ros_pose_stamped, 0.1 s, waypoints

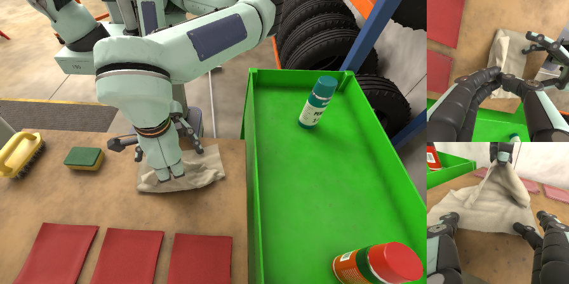R 530 261 824, 87 22 -43, 29 -95 10, 137, tips 0 -92 176, 15 91 178, -15 44 178. L 630 300 918, -12 -6 -99, -90 -42 14, 0, tips 0 7 176, 15 -5 179, -15 -4 178. Camera 872 433 1345, -60 -6 -80, -8 100 -2
right_pose: {position: {x: 0.5304, y: 0.2614, z: 0.8243}, orientation: {x: -0.832, y: -0.151, z: -0.532, w: 0.037}}
right_gripper: {position: 0.1372}
right_thumb: {thumb_x: 0.0000, thumb_y: -0.0924, thumb_z: 0.1761}
right_index: {index_x: 0.0152, index_y: 0.0905, index_z: 0.1782}
right_middle: {middle_x: -0.0152, middle_y: 0.0441, middle_z: 0.1779}
left_pose: {position: {x: 0.6299, y: 0.2998, z: 0.9179}, orientation: {x: 0.841, y: -0.536, z: -0.036, w: 0.060}}
left_gripper: {position: 0.0000}
left_thumb: {thumb_x: 0.0000, thumb_y: 0.0066, thumb_z: 0.1762}
left_index: {index_x: 0.0152, index_y: -0.0048, index_z: 0.1788}
left_middle: {middle_x: -0.0152, middle_y: -0.0040, middle_z: 0.1778}

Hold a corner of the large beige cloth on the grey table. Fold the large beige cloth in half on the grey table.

right_pose: {position: {x: 0.5300, y: 0.2606, z: 0.8201}, orientation: {x: -0.833, y: -0.156, z: -0.530, w: 0.030}}
right_gripper: {position: 0.1198}
right_thumb: {thumb_x: 0.0000, thumb_y: -0.0930, thumb_z: 0.1768}
right_index: {index_x: 0.0152, index_y: 0.0903, index_z: 0.1776}
right_middle: {middle_x: -0.0152, middle_y: 0.0301, middle_z: 0.1779}
left_pose: {position: {x: 0.6234, y: 0.2972, z: 0.9187}, orientation: {x: 0.839, y: -0.539, z: -0.038, w: 0.064}}
left_thumb: {thumb_x: 0.0000, thumb_y: -0.0213, thumb_z: 0.1595}
left_index: {index_x: 0.0152, index_y: 0.0192, index_z: 0.1657}
left_middle: {middle_x: -0.0152, middle_y: 0.0176, middle_z: 0.1665}
